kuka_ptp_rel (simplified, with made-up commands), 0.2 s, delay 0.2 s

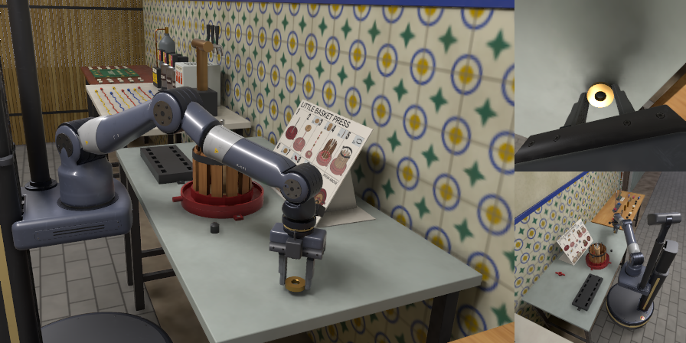R joints 56 74 29 0 77 75, 432 -550 27, 1 0 -100, 75 -66 0, 44. Torso joints 429. Base. Camera -16 -1335 587, 38 86 -33, 92 -40 3

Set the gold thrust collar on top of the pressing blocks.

PTP_REL {A1 -2.19, A2 -7.21, A3 10.02, A4 0.02, A5 -2.81, A6 2.17}
GRIP(38.1)
